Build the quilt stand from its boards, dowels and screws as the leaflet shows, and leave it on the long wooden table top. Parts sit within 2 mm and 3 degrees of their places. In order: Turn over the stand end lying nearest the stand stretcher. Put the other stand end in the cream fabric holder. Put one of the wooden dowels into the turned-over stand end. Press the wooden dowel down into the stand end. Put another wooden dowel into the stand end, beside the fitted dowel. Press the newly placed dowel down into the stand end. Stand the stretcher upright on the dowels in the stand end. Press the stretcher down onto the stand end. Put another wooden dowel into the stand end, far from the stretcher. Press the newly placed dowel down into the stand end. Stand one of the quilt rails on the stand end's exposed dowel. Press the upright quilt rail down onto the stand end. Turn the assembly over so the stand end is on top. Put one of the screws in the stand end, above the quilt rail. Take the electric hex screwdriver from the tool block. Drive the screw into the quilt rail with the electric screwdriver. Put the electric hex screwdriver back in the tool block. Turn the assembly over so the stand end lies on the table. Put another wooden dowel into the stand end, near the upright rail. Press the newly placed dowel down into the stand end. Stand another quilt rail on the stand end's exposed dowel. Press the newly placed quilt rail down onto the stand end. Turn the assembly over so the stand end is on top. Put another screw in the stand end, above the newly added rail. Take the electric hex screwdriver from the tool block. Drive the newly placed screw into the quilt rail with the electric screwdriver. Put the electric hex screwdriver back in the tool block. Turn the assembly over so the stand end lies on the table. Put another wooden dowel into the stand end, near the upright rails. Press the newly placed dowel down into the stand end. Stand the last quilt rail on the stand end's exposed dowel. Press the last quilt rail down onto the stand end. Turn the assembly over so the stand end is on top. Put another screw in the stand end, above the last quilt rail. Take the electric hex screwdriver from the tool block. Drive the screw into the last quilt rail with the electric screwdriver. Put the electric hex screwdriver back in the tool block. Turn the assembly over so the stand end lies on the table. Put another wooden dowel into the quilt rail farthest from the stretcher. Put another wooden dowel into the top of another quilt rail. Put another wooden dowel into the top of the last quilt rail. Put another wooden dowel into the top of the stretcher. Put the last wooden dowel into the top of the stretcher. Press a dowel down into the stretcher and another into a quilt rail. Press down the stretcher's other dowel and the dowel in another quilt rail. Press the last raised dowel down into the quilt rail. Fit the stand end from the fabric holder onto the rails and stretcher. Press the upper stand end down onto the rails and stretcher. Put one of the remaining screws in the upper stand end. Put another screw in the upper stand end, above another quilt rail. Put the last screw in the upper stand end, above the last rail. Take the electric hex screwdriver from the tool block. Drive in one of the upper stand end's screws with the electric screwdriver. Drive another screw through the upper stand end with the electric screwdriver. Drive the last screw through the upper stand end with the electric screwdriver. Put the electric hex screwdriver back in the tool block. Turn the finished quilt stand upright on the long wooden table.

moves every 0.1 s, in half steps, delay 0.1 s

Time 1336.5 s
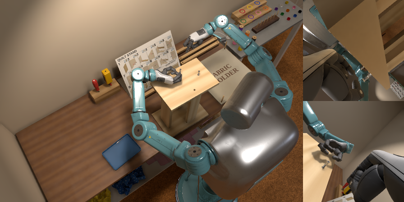C559 R547783499455587479422450463000t521544580i517548625m506544575e640783486 L532788469569512572428498569014t517473607i517433608m506456574e490795385

L440456451500498500500t497515507i498483508e475496468
L429458462499490506500t497515513i498483516
L423470481499480514500t499515515i499487515
L417480507498468524500t502509510
